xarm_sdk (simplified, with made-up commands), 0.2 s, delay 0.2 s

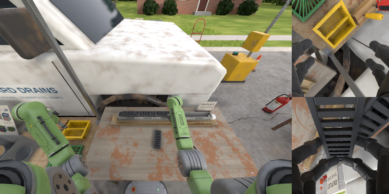R 584 -260 972, 28 -33 -90, 86 50 9, 50, tips 18 -36 147, 18 31 147, -18 10 142, -18 -10 142. L 440 568 1093, 31 33 -89, 57 68 45, 96, tips 18 57 147, 18 -55 147, -18 -56 147, -18 57 147. Base. Head 0 45. Camera 114 1 1651, 71 0 -71, 0 -100 0
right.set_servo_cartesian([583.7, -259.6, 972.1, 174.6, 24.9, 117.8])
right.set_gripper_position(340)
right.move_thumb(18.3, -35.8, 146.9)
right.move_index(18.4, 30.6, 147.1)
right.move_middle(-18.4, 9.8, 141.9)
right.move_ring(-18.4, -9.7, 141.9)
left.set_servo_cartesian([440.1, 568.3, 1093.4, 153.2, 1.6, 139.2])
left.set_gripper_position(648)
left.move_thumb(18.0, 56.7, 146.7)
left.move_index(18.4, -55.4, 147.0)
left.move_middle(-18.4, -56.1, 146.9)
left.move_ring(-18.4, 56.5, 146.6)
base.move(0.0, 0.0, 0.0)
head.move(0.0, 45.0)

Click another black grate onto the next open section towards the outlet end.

right.set_servo_cartesian([607.3, -318.9, 971.0, 173.2, 25.3, 91.3])
right.set_gripper_position(244)
right.move_thumb(18.3, -28.5, 145.9)
right.move_index(18.4, 20.2, 145.1)
right.move_middle(-18.4, 18.5, 144.9)
right.move_ring(-18.4, -18.7, 145.0)
left.set_servo_cartesian([440.0, 568.3, 1093.4, 153.2, 1.6, 139.2])
left.set_gripper_position(649)
left.move_thumb(17.9, 56.7, 146.7)
left.move_index(18.4, -55.7, 147.1)
left.move_middle(-18.4, -56.8, 146.7)
left.move_ring(-18.4, 56.4, 146.7)
head.move(0.1, 45.0)
